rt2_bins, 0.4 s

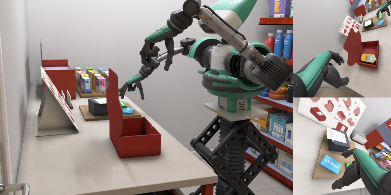R 391 -366 979, 1 0 -100, 93 -36 1, 96, tips 15 -9 124, 24 103 125, 6 103 125, -9 40 66, -21 39 60. L 470 355 1246, 5 -6 -100, -70 71 -8, 50, tips 15 -14 124, 24 -79 125, 6 -80 125, -10 -40 66, -22 -39 60. Base. Camera 789 1403 1379, -25 -94 -22, -97 26 1

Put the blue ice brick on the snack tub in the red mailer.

0 141 131 100 128 129 128 46 128 134 128 128 122 128 128 121 128 128 128 128 128 128 128 128 128 128 128 128 128 124 128 128 128 128 128 128 128 128 128 128 128 128 128 128 128 128 128 128
